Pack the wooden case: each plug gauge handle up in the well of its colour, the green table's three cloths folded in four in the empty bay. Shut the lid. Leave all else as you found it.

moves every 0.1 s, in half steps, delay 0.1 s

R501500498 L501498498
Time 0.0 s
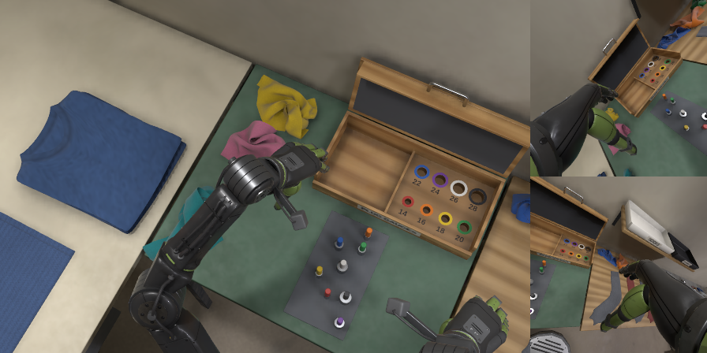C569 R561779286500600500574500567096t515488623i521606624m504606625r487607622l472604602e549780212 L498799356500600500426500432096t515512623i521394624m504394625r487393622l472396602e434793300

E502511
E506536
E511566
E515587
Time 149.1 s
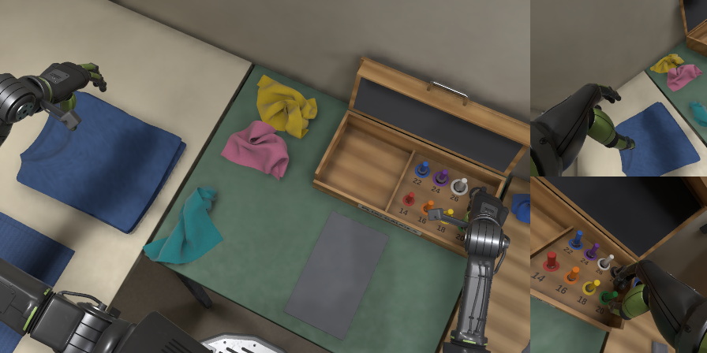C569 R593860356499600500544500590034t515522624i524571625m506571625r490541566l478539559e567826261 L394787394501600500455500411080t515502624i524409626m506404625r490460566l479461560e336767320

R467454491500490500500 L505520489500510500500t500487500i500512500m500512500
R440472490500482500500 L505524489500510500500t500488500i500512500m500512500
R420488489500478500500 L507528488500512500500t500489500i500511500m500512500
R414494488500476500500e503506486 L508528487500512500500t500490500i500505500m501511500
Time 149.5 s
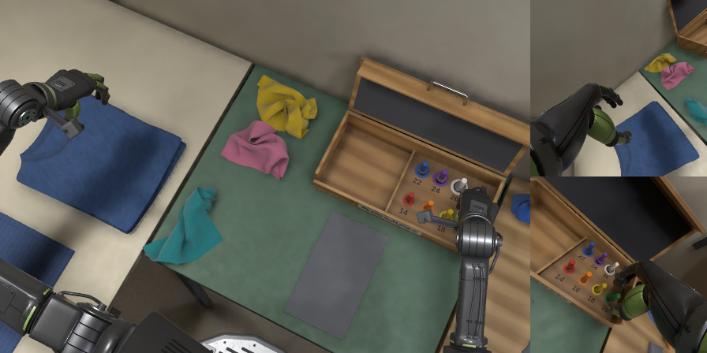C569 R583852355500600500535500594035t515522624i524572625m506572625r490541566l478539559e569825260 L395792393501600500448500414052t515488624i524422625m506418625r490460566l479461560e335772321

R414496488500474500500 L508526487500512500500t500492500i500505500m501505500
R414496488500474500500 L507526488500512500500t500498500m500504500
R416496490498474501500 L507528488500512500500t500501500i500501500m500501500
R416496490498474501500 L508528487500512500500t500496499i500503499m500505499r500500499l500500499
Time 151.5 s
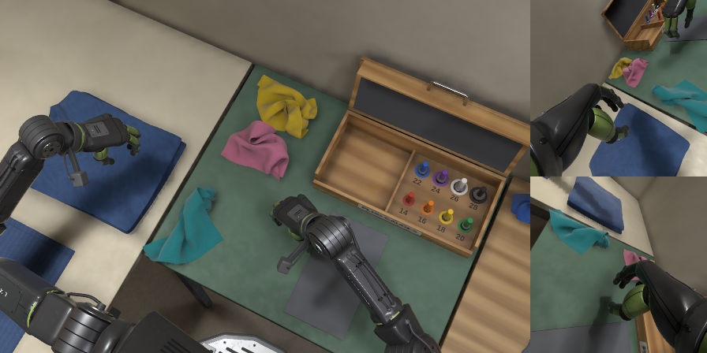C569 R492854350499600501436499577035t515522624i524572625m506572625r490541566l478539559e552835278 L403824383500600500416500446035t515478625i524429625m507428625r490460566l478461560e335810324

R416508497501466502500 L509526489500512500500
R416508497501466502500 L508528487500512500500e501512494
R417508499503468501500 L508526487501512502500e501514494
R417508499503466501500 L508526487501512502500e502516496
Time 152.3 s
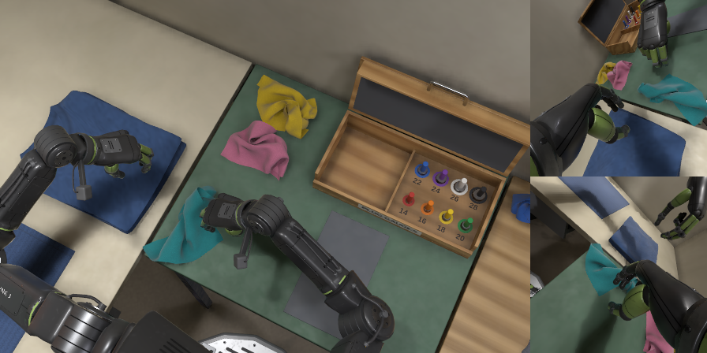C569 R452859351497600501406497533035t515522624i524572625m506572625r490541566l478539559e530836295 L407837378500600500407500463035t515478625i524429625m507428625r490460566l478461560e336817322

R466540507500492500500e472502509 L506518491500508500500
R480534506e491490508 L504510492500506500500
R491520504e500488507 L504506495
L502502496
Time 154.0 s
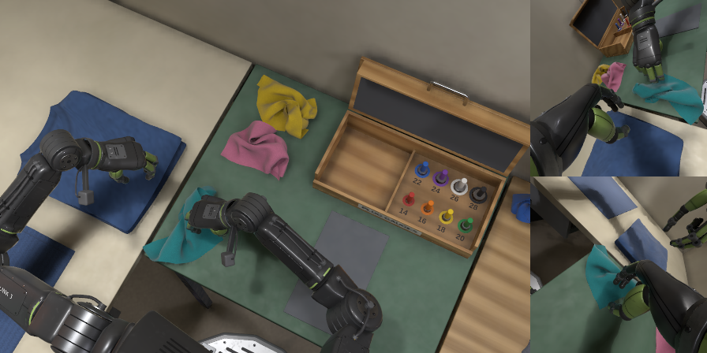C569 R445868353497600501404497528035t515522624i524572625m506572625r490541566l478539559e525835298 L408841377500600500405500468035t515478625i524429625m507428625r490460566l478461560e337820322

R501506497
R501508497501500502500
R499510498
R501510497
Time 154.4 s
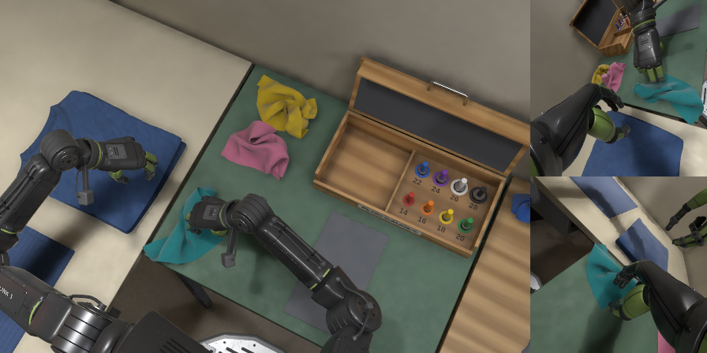C569 R445870353497600501404497528035t515522624i524572625m506572625r490541566l478539559e524836298 L408841377500600500405500468035t515478625i524429625m507428625r490460566l478461560e337820322

R501508497
R501510497
R499510498
R499508498
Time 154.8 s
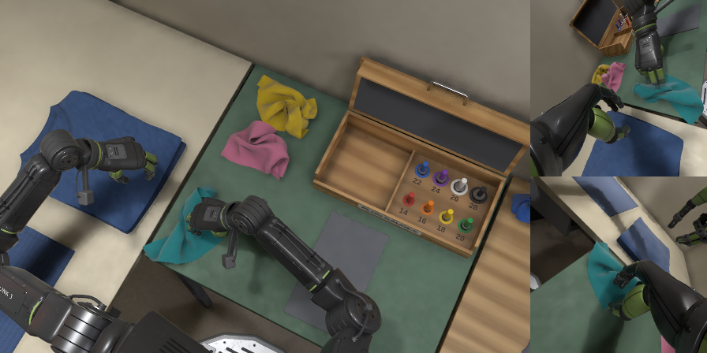C569 R445872353497600501404496528035t515522624i524572625m506572625r490541566l478539559e524837297 L408841377500600500405500468035t515478625i524429625m507428625r490460566l478461560e337820322

R501508497
R501508497
R502510499
R501510497
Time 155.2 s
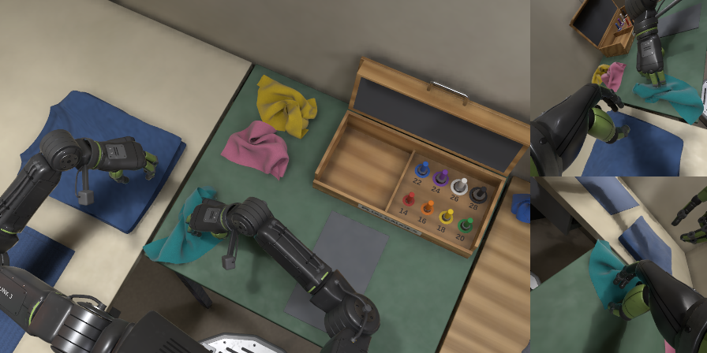C569 R444875353497600501404496528035t515522624i524572625m506572625r490541566l478539559e524838296 L408841377500600500405500468035t515478625i524429625m507428625r490460566l478461560e337820322

R501508497
R501508497
R501508497
R501508497
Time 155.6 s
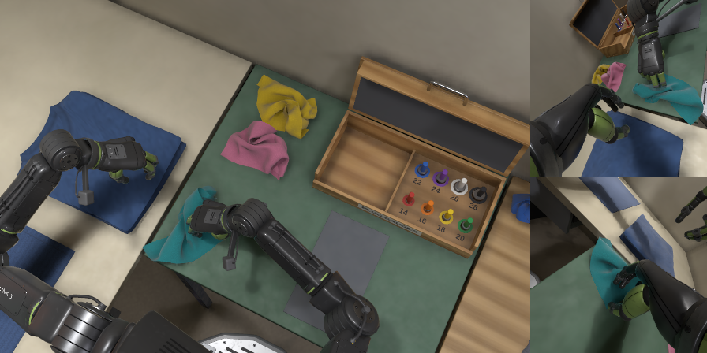C569 R444877353497600501404496528035t515522624i524572625m506572625r490541566l478539559e523839296 L408841377500600500405500468035t515478625i524429625m507428625r490460566l478461560e337820322

R501506497
R501498497
hold
hold
hold
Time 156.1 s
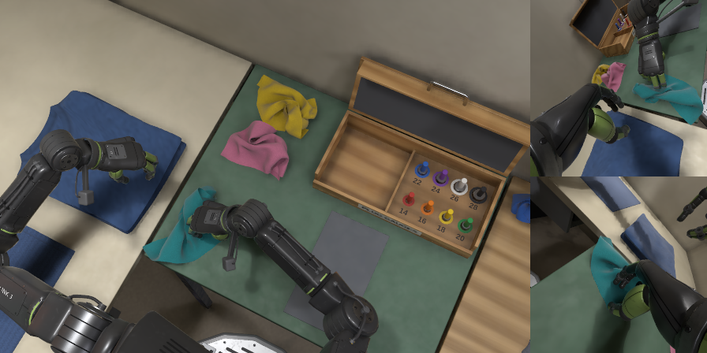C569 R444878353497600501404497528036t515521624i524572625m506572625r490541566l478539559e523840296 L408841377500600500405500468035t515478625i524429625m507428625r490460566l478461560e337820322

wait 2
Rt500504500i500496500m500496500
R502500499t500505500i500495500m500495500
R502502499t500505500i500495500m500495500
R501502497t500505500i500494500m500495500
Rt500505500i500494500m500495500
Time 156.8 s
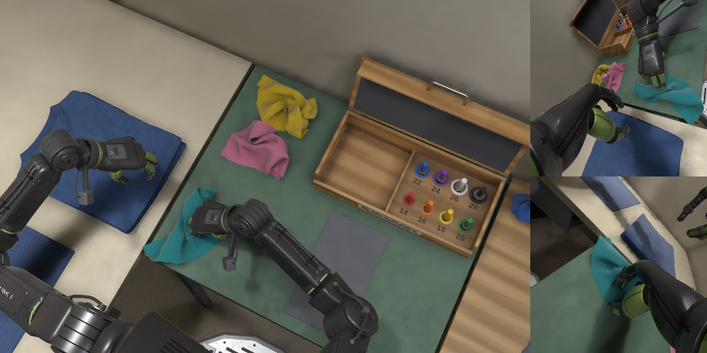C569 R444878353497600501404497528029t515523625i524567626m506567625r490541566l478539559e523840296 L408841377500600500405500468035t515478625i524429625m507428625r490460566l478461560e337820322

Rt500506500i500494500m500495500
R499504498t500507500i500494500m500495500
Rt500508499i500494500m500495500
R501504497t500509499i500494500m500495500
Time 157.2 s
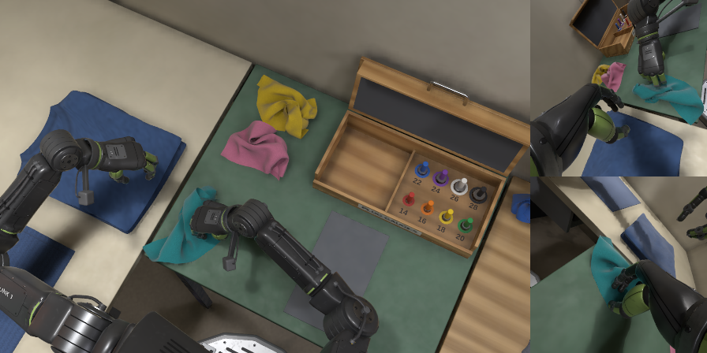C569 R445878353497600501404497528022t515524625i524560626m506561625r490541566l478539559e523839296 L408841377500600500405500468035t515478625i524429625m507428625r490460566l478461560e337820322

Rt500510499i500494500m500495500
R499502498i499494500m500495500
Rt500508499i499494499m500494500
Rt500508499i500493498m500494499
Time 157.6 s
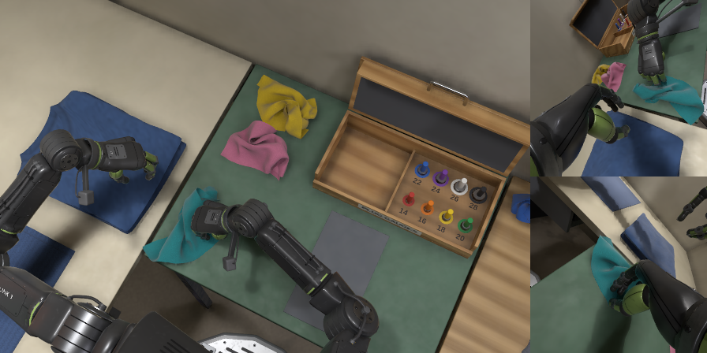C569 R445878353497600501404497528009t515530625i524553626m506555626r490541566l478539559e523839296 L408841377500600500405500468035t515478625i524429625m507428625r490460566l478461560e337820322

Rt500508500m500494500
Rt500507500m500495500
Rt500508499
R501504497t500510499
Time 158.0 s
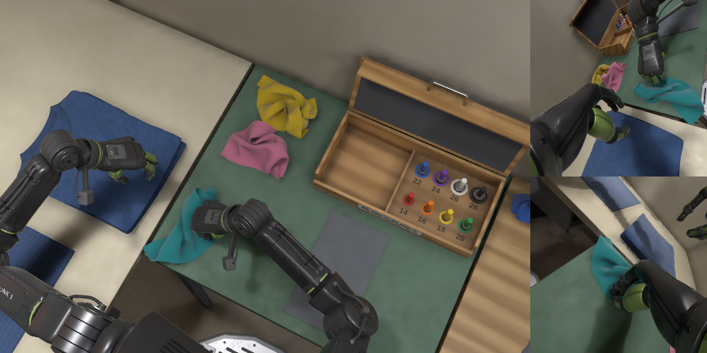C569 R445878353497600501404497528000t515535626i524547624m506548626r490541566l478539559e523839296 L408841377500600500405500468035t515478625i524429625m507428625r490460566l478461560e337820322

Rt500510499
hold
Rt501515495i498498500m499494497
Rt503531488i496490496m498488493r500500497l501500498
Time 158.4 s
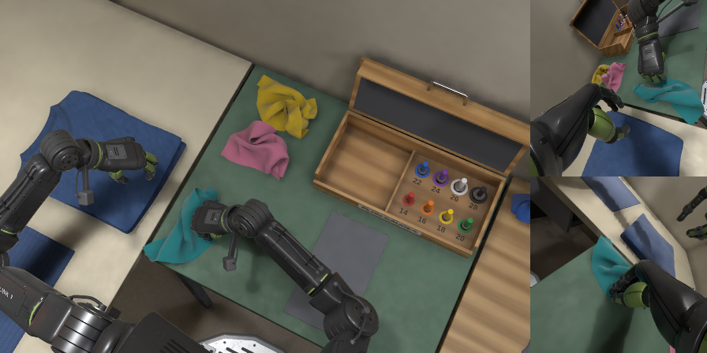C569 R445878353497600501404497528000t514538626i525547624m506548626r490541566l478539559e523839296 L408841377500600500405500468035t515478625i524429625m507428625r490460566l478461560e337820322

R498502497t505542479i493484492m497482488
R498502497t505541479i493483492l501501497
Ri493485492r500500497l501500497
Rl501500498
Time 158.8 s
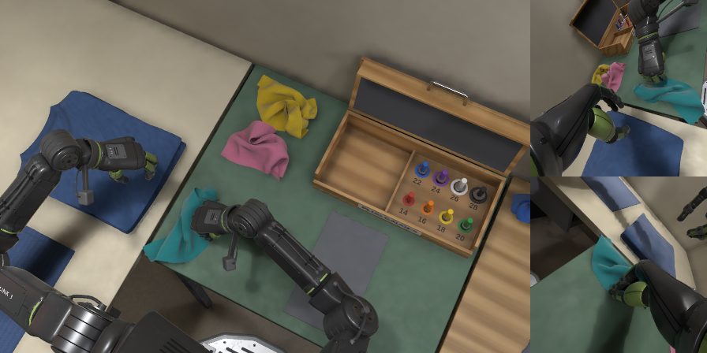C569 R444878353497600501404497528000t516544625i525546624m507547625r490541563l479539557e523840296 L408841377500600500405500468035t515478625i524429625m507428625r490460566l478461560e337820322

R501502497i493484492r500500497l500500498
Rr500501497l500500498
R501504497i493482491l500500498
Rr500501497l500501498
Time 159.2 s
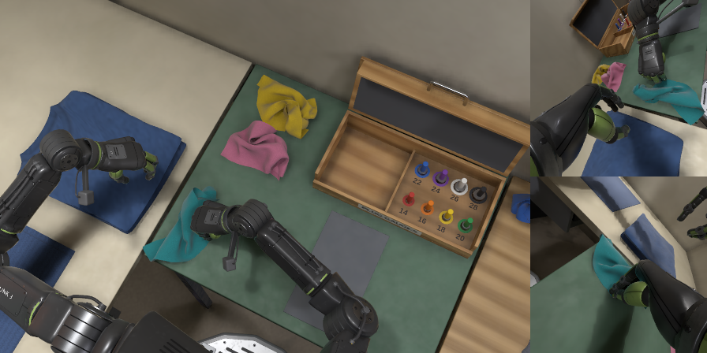C569 R444878353497600501404496528000t515546625i524548625m506546625r490540560l479540555e523840296 L408841377500600500405500468035t515478625i524429625m507428625r490460566l478461560e337820322

Rl500501498
Rr500501498
Rl500501499
Rr500501499
Rr500501499
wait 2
R501498497
R502496496
R502492496
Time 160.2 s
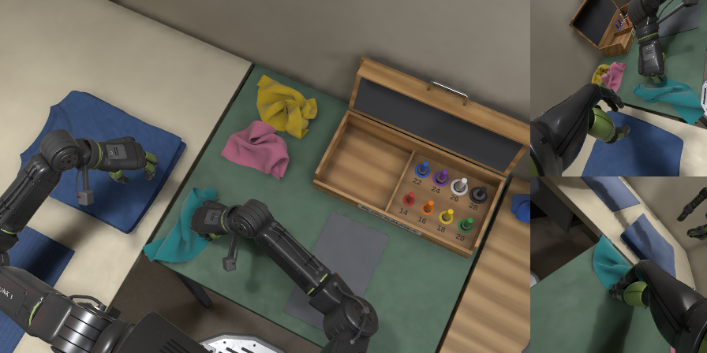C569 R444878353497600501404496528000t515546625i524547625m506546625r490543556l478541551e523840296 L408841377500600500405500468035t515478625i524429625m507428625r490460566l478461560e337820322

R504486495
R505482497
R505482497
R503482498
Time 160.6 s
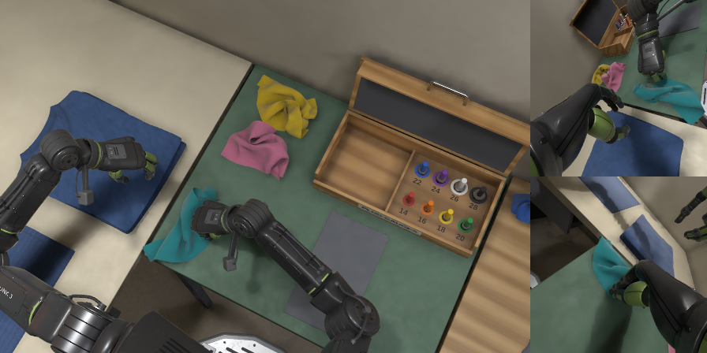C569 R445876353497600501404496528000t515546625i524547625m506546625r490543556l478541551e524839296 L408841377500600500405500468035t515478625i524429625m507428625r490460566l478461560e337820322

R503484498t500497500i499503501m500504500r500499502l501500502
R502486496r500498505l501499504
R502490496r500498507l501498506
Rt500503498i499499499m500500499r500499506
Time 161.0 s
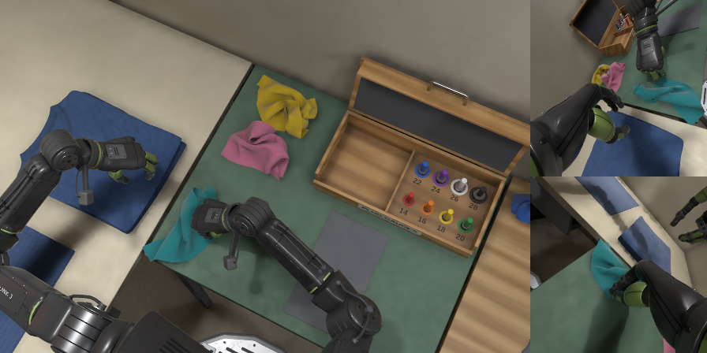C569 R445873352497600501404496528000t515543625i524550626m506549625r490542558l479541553e525838296 L408841377500600500405500468035t515478625i524429625m507428625r490460566l478461560e337820322

R501496497t500509496i499496498m500497498r500501500l500500499
Rt500508497m500497499r500500497
Rt500504498i500498499m499499500r500500497
Rt500503499m499500500r500501497l500501498
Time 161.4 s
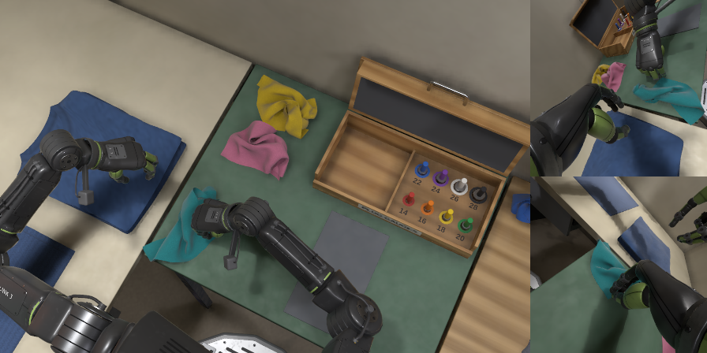C569 R446873352497600501404496528000t515544624i524550625m506549624r490541561l479540555e525838296 L408841377500600500405500468035t515478625i524429625m507428625r490460566l478461560e337820322

Ri499499500r500501499l500501500
Ri499499500l500500501
R499498498t500497500i501504501m500506501r500500502
R496498501t500486501i501513501m500515502r500498503l501499504
R491498501t500478500i501520500m500522501r500498504
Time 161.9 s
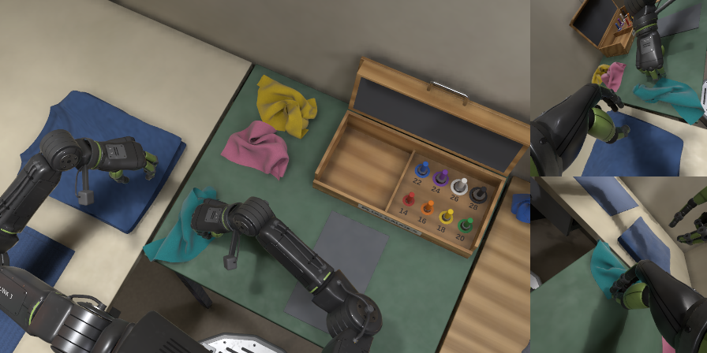C569 R445873352497600501404496528000t515543624i524551626m505550625r490542559l478541554e525838296 L408841377500600500405500468035t515478625i524429625m507428625r490460566l478461560e337820322

R491500501499500498500i501517500r500498504l500499504e493486512
R489500502i499511499r500500502e496478515
R489498502501500497500r500500502e493480515
R488498501t500499500i498501499m501500499e492484513
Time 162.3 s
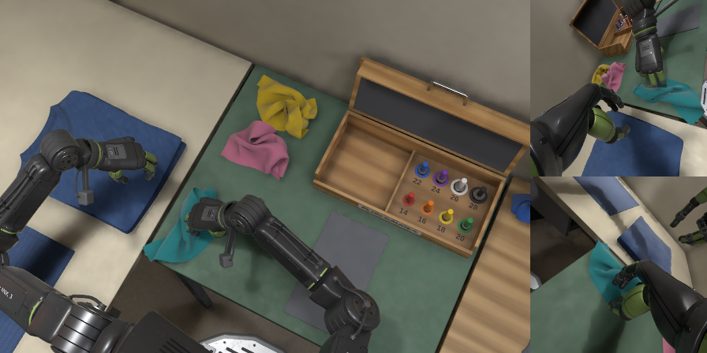C569 R443873353497600500404497528034t515522624i525571626m505572626r490540564l478539559e523835299 L408841377500600500405500468035t515478625i524429625m507428625r490460566l478461560e337820321

R488498501r500500502e492484513
R489498502499500498500m501500500e490482514
R489500502e490482514
R491498501e491486511
